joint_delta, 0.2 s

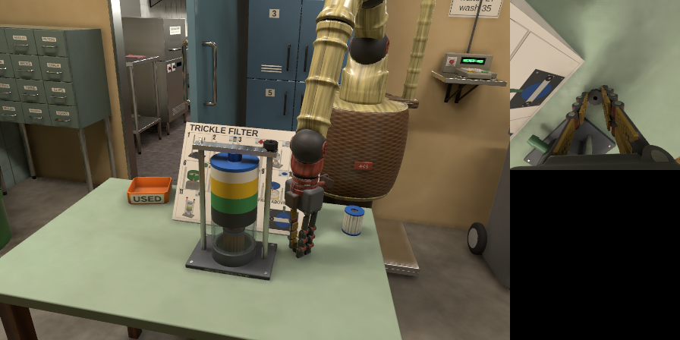R joints 25 39 40 78 0 22 26, 549 -236 22, 0 0 -100, 77 64 0, 29. Torso joints 301. Camera 1337 -331 572, -92 -3 -40, -5 100 4

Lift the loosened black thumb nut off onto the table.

R500501500499499500501521
